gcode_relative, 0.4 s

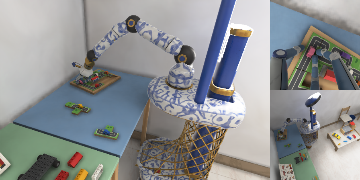R 729 -17 779, 46 -14 -88, -25 -97 2, 28, tips 0 -41 146, 10 6 147, -10 6 147. Base. Camera 38 1006 1436, 23 -83 -51, -95 -31 7

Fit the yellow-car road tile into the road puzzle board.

G91 G1 X0.1 Y0.0 Z7.7 A0.0 B0.0 C0.0 S31.7
